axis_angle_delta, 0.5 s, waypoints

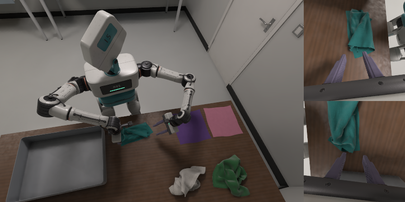R 428 -77 910, -1 0 -100, 98 -20 -1, 50. L 450 179 897, -18 -51 -84, -97 -1 22, 50. Base. Camera 752 -38 1888, -46 23 -86, 35 93 6

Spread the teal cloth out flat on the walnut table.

right position: 0.9 1.2 -1.5; rotation: -0.01 0.00 -1.00 32.5; gripper: 4.6
left position: -2.1 -0.7 -0.4; rotation: 0.95 -0.22 0.21 16.7; gripper: 4.7
base: 0.0 0.0 0.0
